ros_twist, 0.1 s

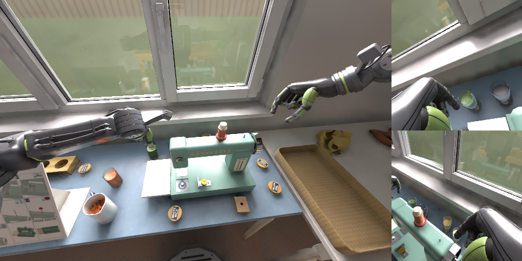R 424 -320 382, -18 48 -86, 94 34 0, 23, tips 15 21 124, 15 74 126, 6 43 74, -10 40 66, -21 39 60. L 502 133 220, 3 -8 -100, -94 -33 0, 18, tips 15 -24 124, 15 -70 125, 6 -43 74, -10 -40 66, -21 -39 60. Base. Camera 105 -11 636, 73 -8 -68, -11 -99 0

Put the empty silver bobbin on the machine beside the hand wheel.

right_twist: {linear: {x: 0.000, y: 0.000, z: 0.000}, angular: {x: 0.00, y: 0.00, z: 0.00}}
right_gripper: {position: 0.023}
right_thumb: {thumb_x: 0.000, thumb_y: 0.000, thumb_z: 0.000}
right_index: {index_x: 0.000, index_y: 0.000, index_z: 0.000}
right_middle: {middle_x: 0.000, middle_y: 0.000, middle_z: 0.000}
right_ring: {ring_x: 0.000, ring_y: 0.000, ring_z: 0.000}
right_little: {little_x: 0.000, little_y: 0.000, little_z: 0.000}
left_twist: {linear: {x: 0.004, y: 0.020, z: -0.011}, angular: {x: -0.04, y: 0.00, z: 0.09}}
left_gripper: {position: 0.018}
left_thumb: {thumb_x: 0.000, thumb_y: 0.000, thumb_z: 0.000}
left_index: {index_x: 0.000, index_y: 0.000, index_z: 0.000}
left_middle: {middle_x: 0.000, middle_y: 0.000, middle_z: 0.000}
left_ring: {ring_x: 0.000, ring_y: 0.000, ring_z: 0.000}
left_little: {little_x: 0.000, little_y: 0.000, little_z: 0.000}
cmd_vel: {linear: {x: 0.000, y: 0.000}, angular: {z: 0.00}}
